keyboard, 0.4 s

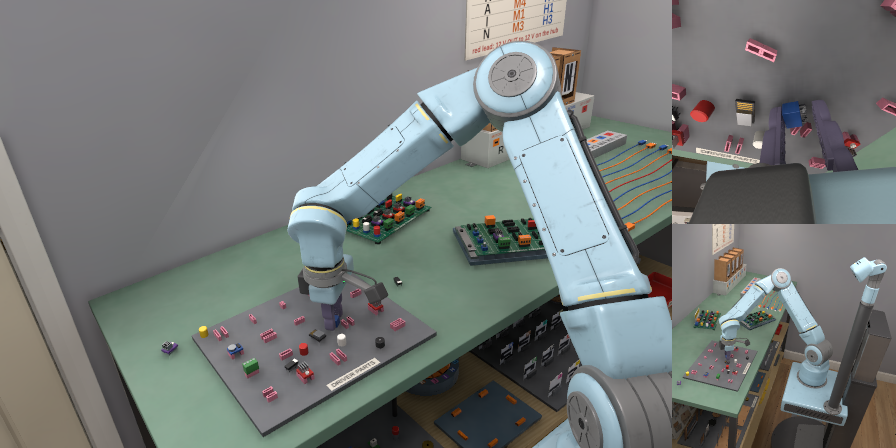R -54 554 700, 0 100 1, 33 -1 94, 26. Base. Camera 577, -4 47 88, 100 8 0

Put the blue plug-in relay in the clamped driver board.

> w1 x26
